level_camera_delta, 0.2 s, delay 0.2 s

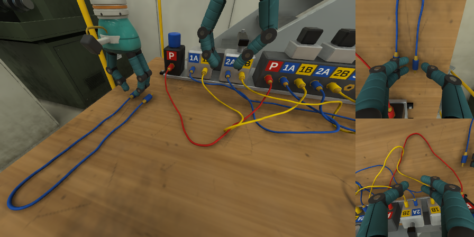R 92 80 246, 0 100 -1, -91 0 41, 25, tips 0 -21 145, 12 20 146, -12 20 147. L -122 171 305, 0 100 0, -94 0 35, 25, tips 0 22 145, 12 -20 147, -12 -20 147. Base. Head 0 43. Camera 203, 0 68 73, 100 0 0

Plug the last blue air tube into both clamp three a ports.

R500500500500500500501t500500500i500499500m500500500 L500518500500500500491t500496500i500505500m500505500 B500500500 E500500
